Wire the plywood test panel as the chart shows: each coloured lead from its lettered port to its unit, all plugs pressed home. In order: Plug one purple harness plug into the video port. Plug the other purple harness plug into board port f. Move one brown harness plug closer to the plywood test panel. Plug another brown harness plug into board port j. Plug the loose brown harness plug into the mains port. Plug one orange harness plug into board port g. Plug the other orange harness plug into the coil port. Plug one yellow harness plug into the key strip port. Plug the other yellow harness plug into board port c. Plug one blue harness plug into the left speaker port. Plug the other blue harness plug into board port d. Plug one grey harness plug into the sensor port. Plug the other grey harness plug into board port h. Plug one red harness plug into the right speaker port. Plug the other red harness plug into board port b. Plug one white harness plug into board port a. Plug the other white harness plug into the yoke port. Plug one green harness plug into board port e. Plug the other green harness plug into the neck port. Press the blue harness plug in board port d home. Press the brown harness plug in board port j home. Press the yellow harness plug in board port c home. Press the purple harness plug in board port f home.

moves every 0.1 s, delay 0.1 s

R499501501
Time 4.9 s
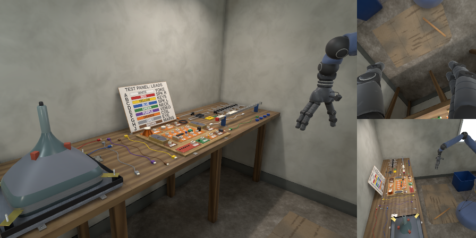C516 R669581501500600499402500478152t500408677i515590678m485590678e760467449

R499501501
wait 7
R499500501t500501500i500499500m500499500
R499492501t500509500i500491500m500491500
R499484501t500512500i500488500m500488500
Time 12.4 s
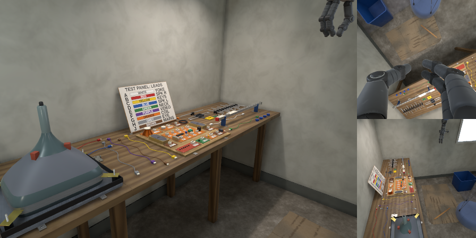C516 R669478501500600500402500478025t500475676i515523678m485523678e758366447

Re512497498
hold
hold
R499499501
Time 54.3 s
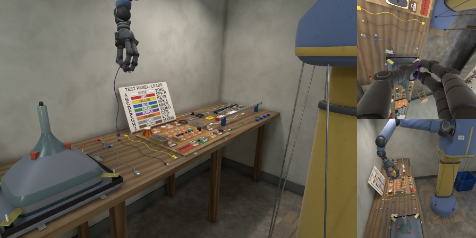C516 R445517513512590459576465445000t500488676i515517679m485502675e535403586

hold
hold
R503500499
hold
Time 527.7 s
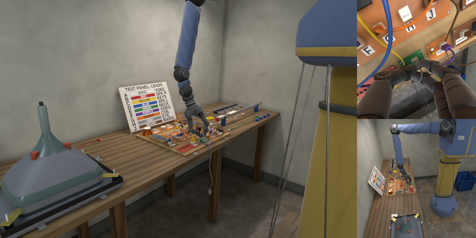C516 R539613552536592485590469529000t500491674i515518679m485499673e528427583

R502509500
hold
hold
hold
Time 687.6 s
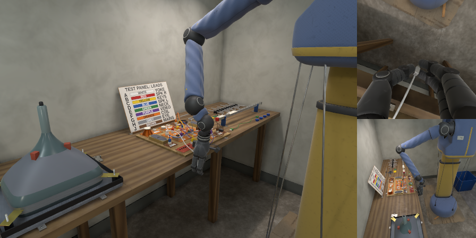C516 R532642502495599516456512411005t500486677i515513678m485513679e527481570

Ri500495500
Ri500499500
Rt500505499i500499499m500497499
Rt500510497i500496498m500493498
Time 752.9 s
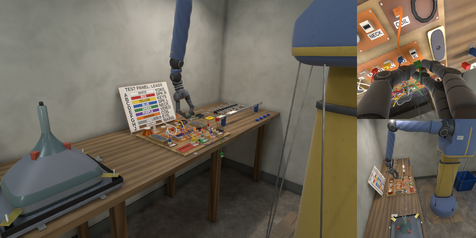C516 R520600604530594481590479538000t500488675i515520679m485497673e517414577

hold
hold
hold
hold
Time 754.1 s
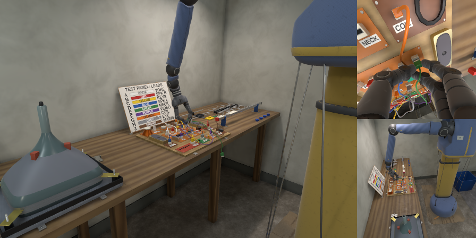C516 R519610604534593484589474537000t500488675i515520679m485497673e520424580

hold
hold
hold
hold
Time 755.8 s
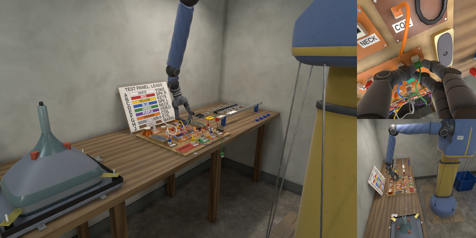C516 R519611604534593484589474538000t500489675i515520679m485498673e521426580

hold
hold
hold
hold
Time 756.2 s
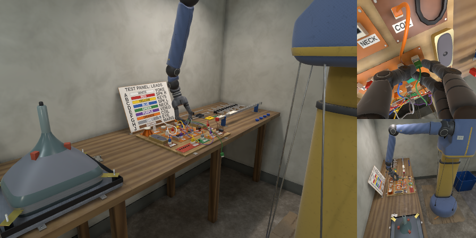C516 R519611604534593484589474538000t500489675i515520679m485498673e521425580

hold
R502502499
R502504499
R501505499
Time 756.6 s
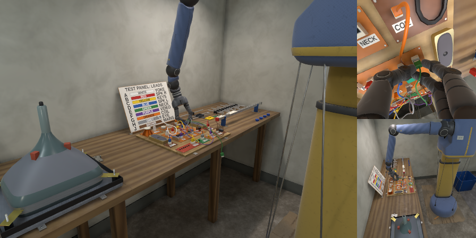C516 R519611604534593484589474537000t500489675i515520679m485498673e521426580

R501506499
R501507499
R502508499
R501509499
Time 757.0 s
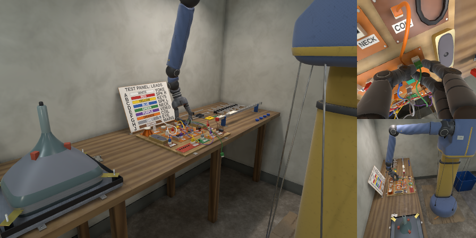C516 R519612604534593484589474537000t500489674i515520679m485498673e521427581

R501509499
hold
R502506500
hold
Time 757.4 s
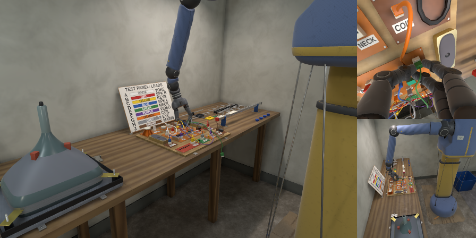C516 R519613603534593484589474537000t500490674i515521679m485498673e522429581

hold
R502504500
R502502500
R502500500
R502499500i500473489
R502499500t500513493i500481492m500499499
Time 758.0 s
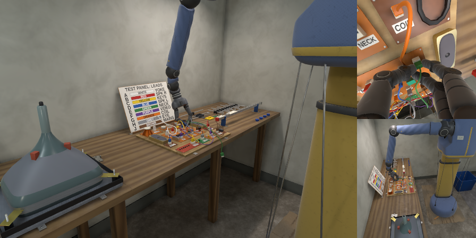C516 R519613604534593484589474537000t500489674i515520680m485498673e521428581

Rt500497499i500495496m500515503
Rt500485502i500504498m500521504
Rt500483502i500506499
Rt500485503i500507500m500517503
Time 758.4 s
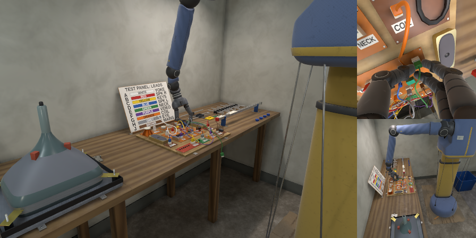C516 R519613604534593484589474537013t500481675i515522678m485513676e521427581

Ri500504500
Rt500493501i500501500m500507501
Rt500494501
hold
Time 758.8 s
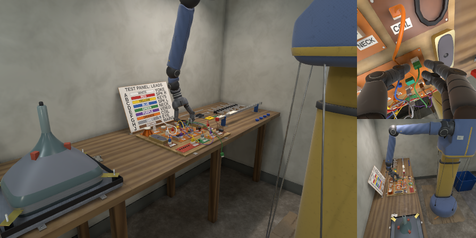C516 R519612604534593484589474537030t500473676i515527678m485525678e521427581

hold
hold
R498496498
R496490499
R494480500
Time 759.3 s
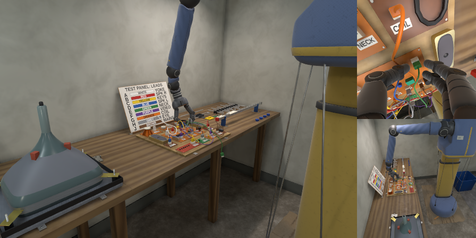C516 R519611604534593484589474537032t500472676i515526678m485526678e521425580

R494471501t500494501i500503500m500503500
R494459502t500496500
R497451501t500501500i500502500
R500448500500502499500t500503499
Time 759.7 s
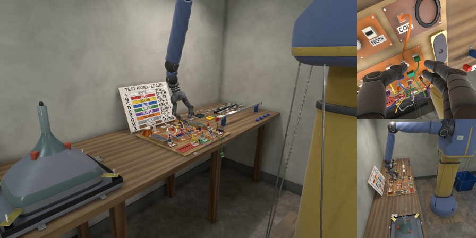C516 R516598605534593485589474537040t500466677i515529678m485528678e516410575

R505452497501505499500t500501499i500502500m500503500
R511463492504511499500
R518474487506517499500t500499500
R524488482508524499500
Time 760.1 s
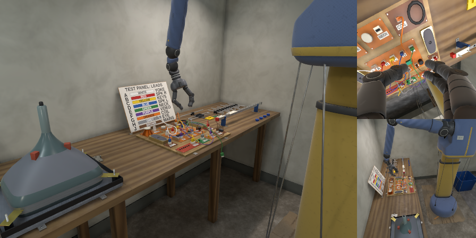C516 R518580602533593485592472526040t500468676i515530678m485531678e514394570

R529497479510530499500
R531502476511532499500
R531502475511533499500
R531502475511533499500
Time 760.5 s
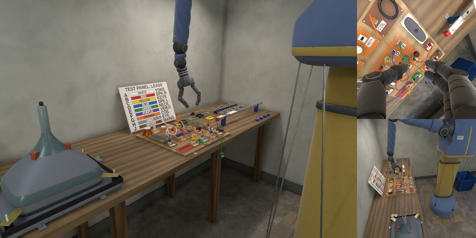C516 R529578594528595487594470482041t500467676i515531678m485531678e518388571

R531502476510533499500
R531502476510533500500
R531503475509533500500
R531503475509533500500
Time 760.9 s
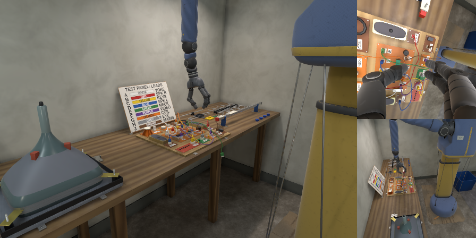C516 R542579583522597489573476436041t500467676i515531678m485531678e521386573

R531503476508533501500
R531504476508534501500
R531506476507534501500
R529509476507534501500
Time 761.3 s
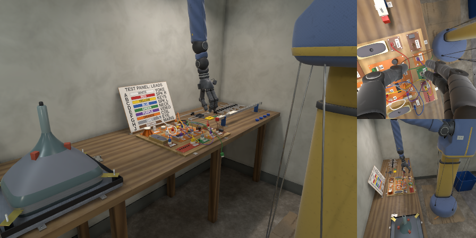C516 R554580573517598492534486407041t500467676i515531678m485531678e523388576

R528512477506534501500
R527517478506534502500
R527520479506534502500
R526521479505534502500
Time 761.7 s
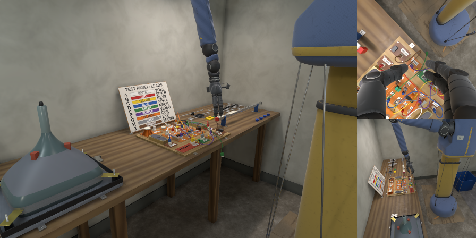C516 R565586564511599494485496401041t500467676i515531678m485531678e524398579

R526521480505535503500
R526521479504535503500
R527521479504534503500
R526522479504534504500
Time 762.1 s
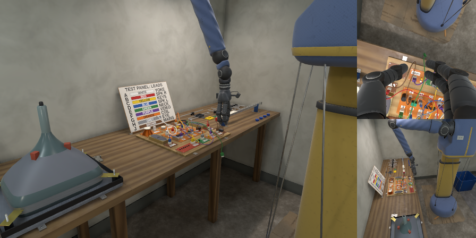C516 R575595556506600497439501420041t500467676i515531678m485531678e524414583

R525522480504532504500
R521522483505527506500
R516522487508521508500
R511522491512514510500
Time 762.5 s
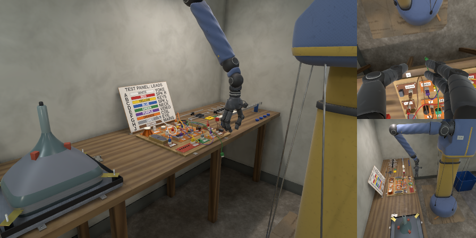C516 R584604548498600503412500453041t500467676i515531678m485531678e526434584

R506522494515507512500
R503520497516502511500
R501517499515500510500
R499512500512499508500
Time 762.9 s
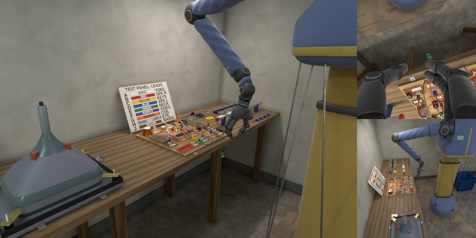C516 R586612547485596523408495462041t500467676i515531678m485531678e531456584

R501508499508499505500
R500505500
hold
hold
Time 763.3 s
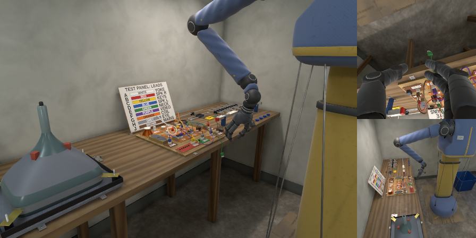C516 R585615547480593531408493461041t500467676i515531678m485531678e533463583

R501500499
R501501498
R501503496501497499500
R501507493503492498500t500499500i500501500m500501500
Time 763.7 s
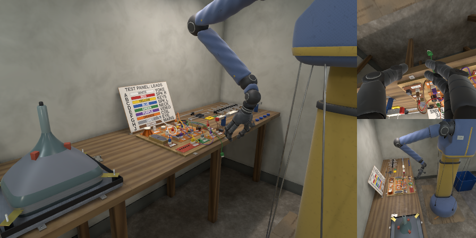C516 R585615547480593531408493461041t500467676i515531678m485531678e533464583

R501513488505485495500
R501519483506480493500
R495521481507475490500
R488520482508472489500
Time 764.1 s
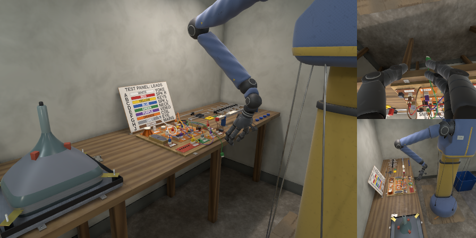C516 R585621542480592533420504440042t500467677i515532678m485532678e533471580

R481518490507474490500e489500492
R479517497506480492500
R480516505504487494500
R485514508502493496500
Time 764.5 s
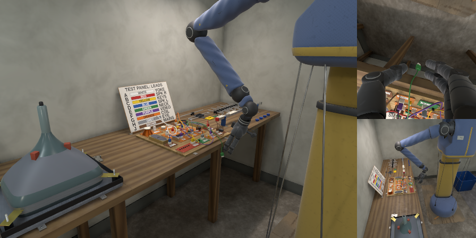C516 R577629539480592535446519418043t500466677i515532678m485532678e530473577

R490511508501497498500
R495508505
R498505503
hold
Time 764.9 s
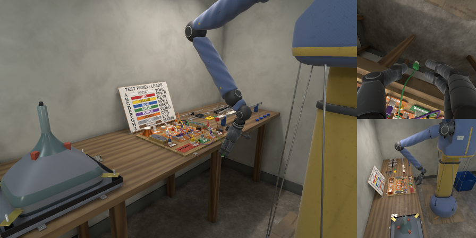C516 R573633542481592535450522416043t500466677i515532678m485532678e530472577

hold
hold
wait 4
R499504501t500505500i500495500m500494500
R497509504500500499500
